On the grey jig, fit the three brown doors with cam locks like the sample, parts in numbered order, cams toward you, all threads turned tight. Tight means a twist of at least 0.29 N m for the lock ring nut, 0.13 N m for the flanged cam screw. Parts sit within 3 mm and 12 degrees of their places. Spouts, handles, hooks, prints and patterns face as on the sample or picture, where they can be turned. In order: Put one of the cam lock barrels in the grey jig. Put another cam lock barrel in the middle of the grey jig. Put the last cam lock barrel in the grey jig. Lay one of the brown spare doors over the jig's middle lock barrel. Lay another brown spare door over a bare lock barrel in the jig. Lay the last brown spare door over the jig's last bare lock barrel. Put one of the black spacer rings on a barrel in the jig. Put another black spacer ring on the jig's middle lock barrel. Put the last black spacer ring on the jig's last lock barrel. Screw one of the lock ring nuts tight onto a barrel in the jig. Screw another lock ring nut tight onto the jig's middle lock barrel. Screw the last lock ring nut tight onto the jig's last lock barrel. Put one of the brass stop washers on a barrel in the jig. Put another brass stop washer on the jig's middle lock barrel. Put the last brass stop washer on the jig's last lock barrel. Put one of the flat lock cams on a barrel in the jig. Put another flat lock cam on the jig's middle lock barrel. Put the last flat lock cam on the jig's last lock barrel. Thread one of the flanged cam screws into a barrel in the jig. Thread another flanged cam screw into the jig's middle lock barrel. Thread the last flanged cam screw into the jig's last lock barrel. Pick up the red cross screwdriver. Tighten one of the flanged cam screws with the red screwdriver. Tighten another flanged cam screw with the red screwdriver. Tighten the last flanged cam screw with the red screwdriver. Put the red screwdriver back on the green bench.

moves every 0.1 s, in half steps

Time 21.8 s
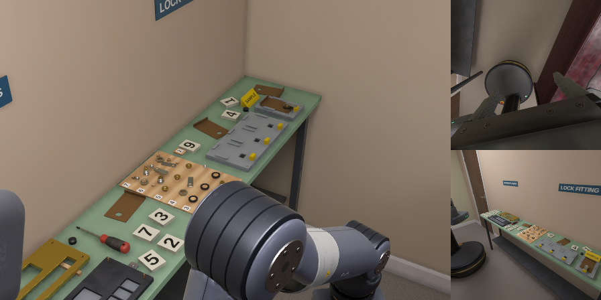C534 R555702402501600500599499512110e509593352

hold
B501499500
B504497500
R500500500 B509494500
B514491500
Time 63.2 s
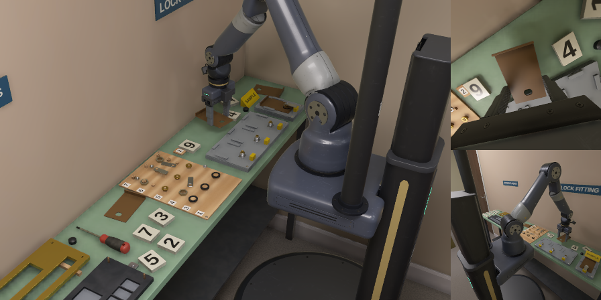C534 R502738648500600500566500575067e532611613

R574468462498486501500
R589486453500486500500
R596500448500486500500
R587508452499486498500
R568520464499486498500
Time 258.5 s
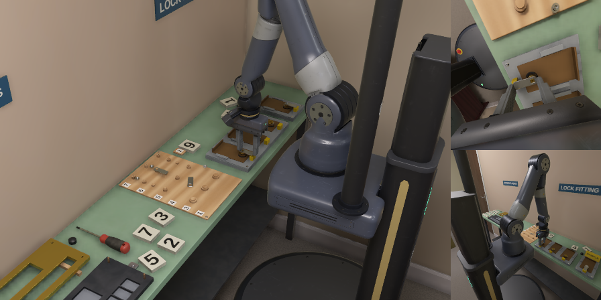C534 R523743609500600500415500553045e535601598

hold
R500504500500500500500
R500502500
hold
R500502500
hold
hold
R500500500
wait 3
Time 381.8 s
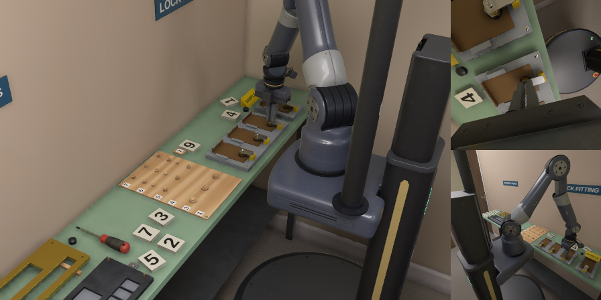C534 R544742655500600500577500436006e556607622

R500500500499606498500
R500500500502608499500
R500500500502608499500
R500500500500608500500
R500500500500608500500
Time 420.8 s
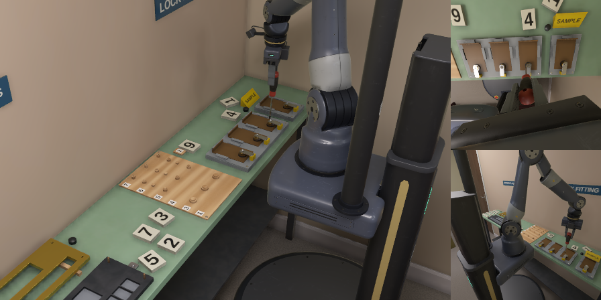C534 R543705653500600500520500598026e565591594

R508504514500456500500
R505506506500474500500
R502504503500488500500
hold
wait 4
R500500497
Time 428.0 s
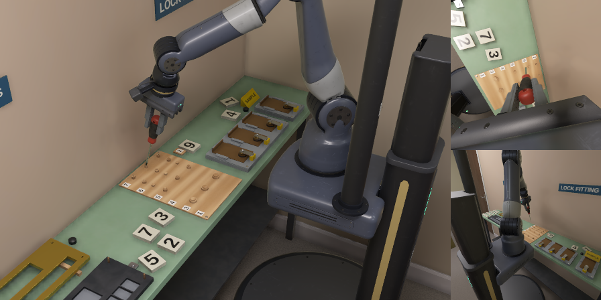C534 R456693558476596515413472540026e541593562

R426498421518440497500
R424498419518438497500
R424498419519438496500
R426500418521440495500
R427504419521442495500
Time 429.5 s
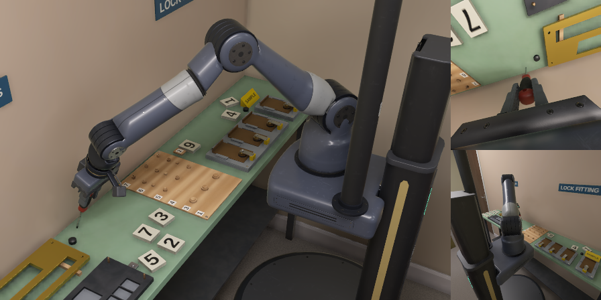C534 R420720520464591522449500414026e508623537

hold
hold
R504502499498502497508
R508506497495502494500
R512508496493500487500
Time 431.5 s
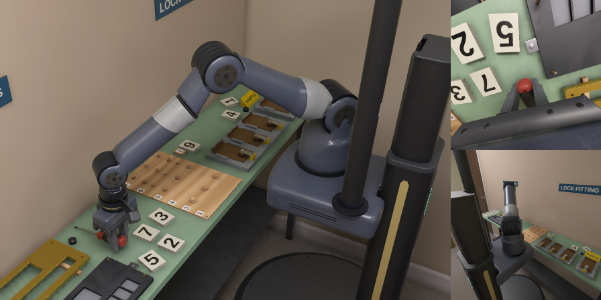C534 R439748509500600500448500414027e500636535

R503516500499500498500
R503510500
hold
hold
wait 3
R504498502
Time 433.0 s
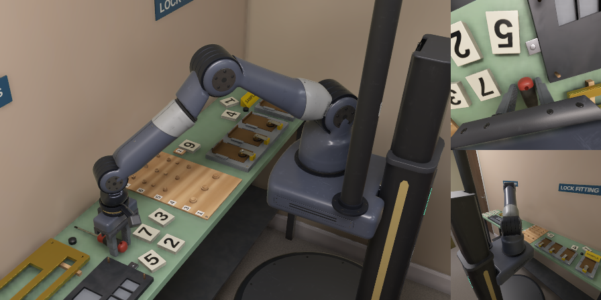C534 R440750509501600500449500414040e499637535

hold
hold
hold
R503484500
R501468502
R501452502
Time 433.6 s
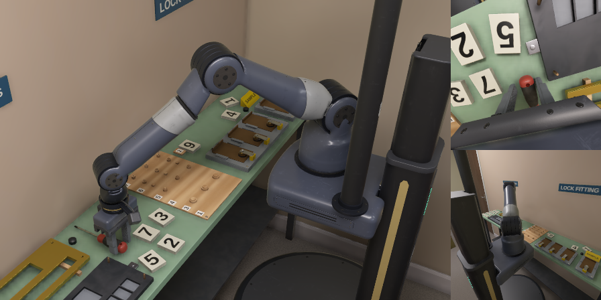C534 R440747509501600500449500414040e500635535

R501440502
R501426502
R501416502500500500540
R504402505500498500500
R506392508
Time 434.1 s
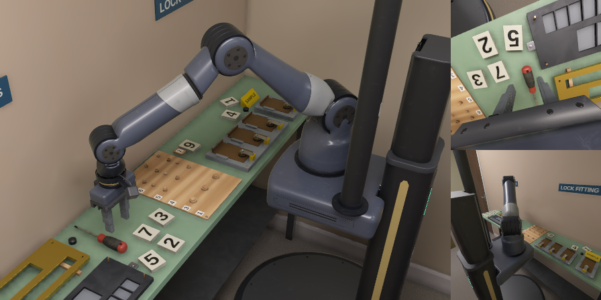C534 R440727509501600500449500414050e506624538

R509388513500498500500
R514390519500498500500
R522396531500498500500
R533404543500496500500
R546432561
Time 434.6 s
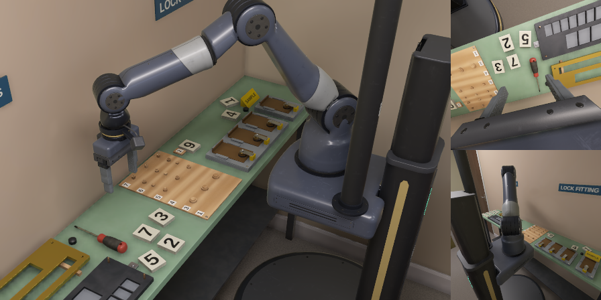C534 R445698516500600499451500413080e518609545

R556458578
R562482586502498499500
R564494589
R564498589500498500500
R565498591
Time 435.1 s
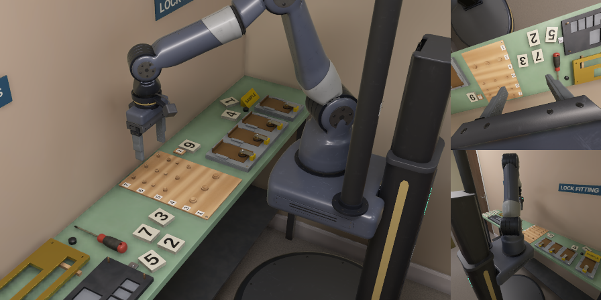C534 R461693539500600500453500412080e534596557

R567498590500498500500
R566500588
R563500588502498499500
R557498580502496499500
R549498568
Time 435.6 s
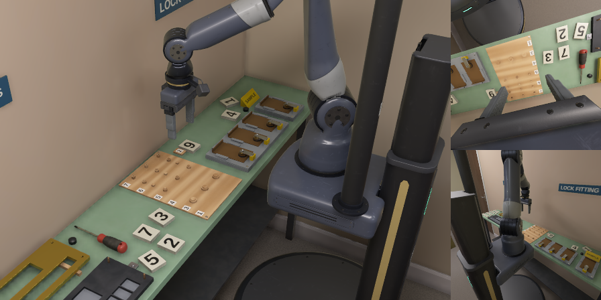C534 R478693562500600500455500411080e549590566

R540500555500498500500
R529502541
R520502528
R511500515
hold
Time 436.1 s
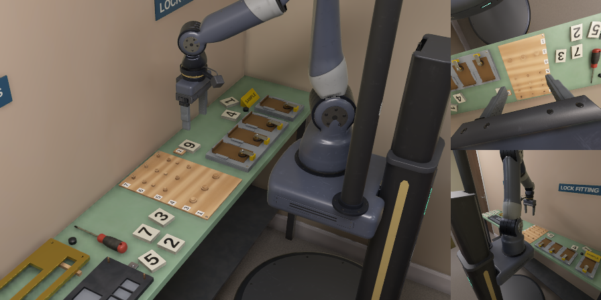C534 R484693572500600500456500410080e555588568

hold
hold
hold
hold
hold
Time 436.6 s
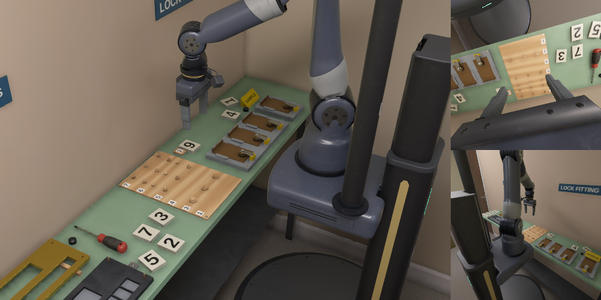C534 R484693572500600500455500410080e555588568

hold
hold
hold
hold
hold
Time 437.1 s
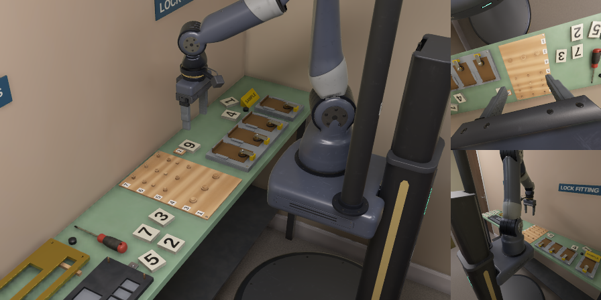C534 R484693572500600500455500410080e555588568

done
